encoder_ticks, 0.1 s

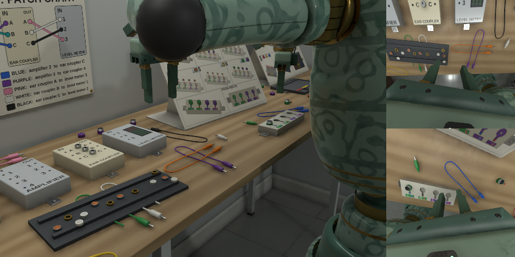R joints 103 31 -104 114 115 -91 69, 425 -98 100, -1 2 -100, 65 -76 -2, 29. L joints 109 99 -91 132 136 -121 75, 312 422 189, -1 0 -100, 0 -100 0, 50. Torso joints 285. Base. Camera -366 832 405, 76 -55 -35, -59 -81 0
3219,2397,859,3340,3358,1014,2835,29,3284,3176,1014,3552,3596,676,2897,50,285,0,0,2048

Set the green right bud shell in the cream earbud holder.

3195,2471,887,3308,3362,981,2591,29,3284,3175,1014,3552,3596,676,2897,50,285,0,0,2048
